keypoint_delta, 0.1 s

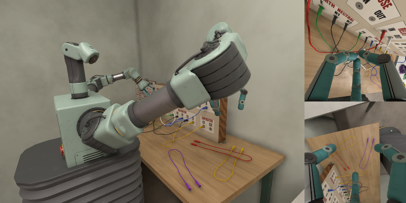R 245 179 583, 6 100 -2, -98 7 18, 96, tips 0 -56 147, 48 28 146, -48 28 146. L -17 275 1291, 59 80 1, 80 -59 1, 7, tips 0 18 147, 7 -1 141, -9 -1 142. Base. Camera 1330, -1 24 97, 100 6 0

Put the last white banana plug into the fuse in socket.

R500500500505500499496500501t500499500i500500500m500501500 L517504522490503534502495527t500499500i488504492m510502494 B500500500
